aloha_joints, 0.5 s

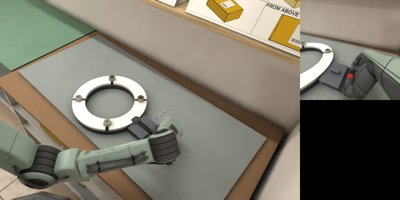R joints 44 23 90 44 -98 -23, 575 -240 806, -1 47 -88, 100 1 0, 16, tips 22 31 129, 23 81 130, 8 52 89, -13 49 79. Torso joints 545. Base. Camera 168 -549 1510, 53 45 -72, 68 -73 5
[0.777, 0.404, 1.569, 0.771, -1.704, -0.402, 0.14, 0.022, 0.031, 0.129, 0.023, 0.081, 0.130, 0.008, 0.052, 0.089, -0.013, 0.049, 0.079, 0.545, 0.000, 0.000, 0.000]

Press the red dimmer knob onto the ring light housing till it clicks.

[0.777, 0.480, 1.694, 0.801, -1.847, -0.257, 0.14, 0.022, 0.032, 0.128, 0.023, 0.081, 0.130, 0.008, 0.053, 0.090, -0.013, 0.048, 0.080, 0.545, 0.000, 0.000, 0.000]
